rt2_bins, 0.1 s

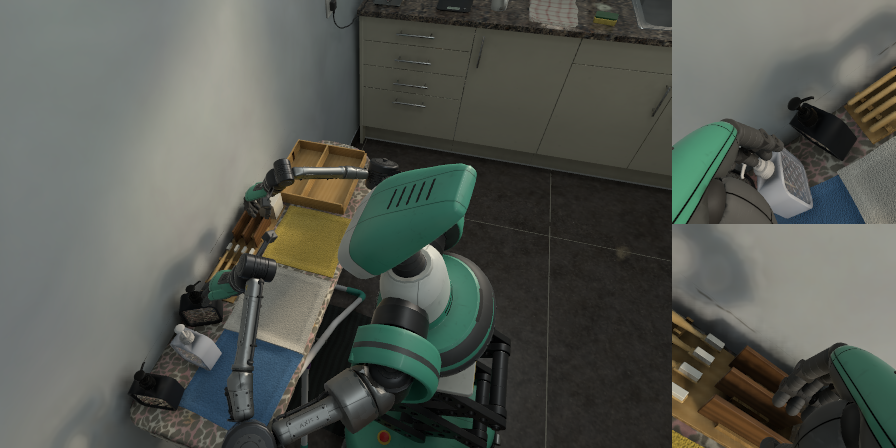R 601 -240 876, 0 0 -100, 100 -1 0, 27, tips 15 26 124, 21 68 125, 4 69 125, -12 68 122, -27 70 109. L 486 120 992, 0 0 -100, -100 0 0, 96, tips 15 12 123, 21 -106 124, 4 -106 125, -13 -107 122, -28 -104 102. Base. Camera 48 550 1903, 23 -61 -76, -95 -30 -5

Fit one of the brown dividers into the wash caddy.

0 130 128 125 128 128 128 191 128 128 128 128 130 128 128 130 128 128 128 128 128 128 128 128 128 128 128 128 128 0 128 128 128 128 128 128 128 128 128 128 128 128 128 128 128 128 128 128
